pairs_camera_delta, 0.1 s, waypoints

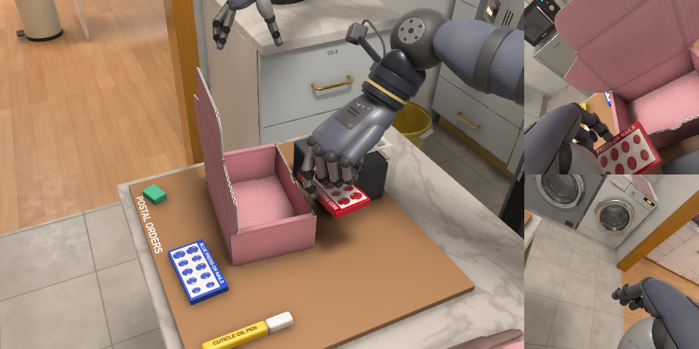R -26 -269 1009, 2 78 63, -100 5 -3, 96, tips 15 -12 123, 21 106 124, 4 106 125, -13 107 122, -28 104 102. L 98 12 700, 3 77 64, 88 -32 35, 33, tips 15 -13 125, 15 -79 125, 6 -45 63, -10 -42 56, -22 -42 51. Base. Camera 574, -2 -78 -63

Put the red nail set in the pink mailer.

R: position x=+0 y=+0 z=+0 thumb thumb_x=+0 thumb_y=+0 thumb_z=+0 | L: position x=-66 y=-18 z=+34 rotation rx=+1.6 ry=+3.2 rz=+3.5 grip=-15 thumb thumb_x=+1 thumb_y=-18 thumb_z=-2 index index_x=+2 index_y=+19 index_z=-3 middle middle_x=+0 middle_y=+0 middle_z=+0 ring ring_x=-1 ring_y=-2 ring_z=-1 little little_x=+1 little_y=+1 little_z=+1 | base forward=-1 left=+0 turn_left=+0.1
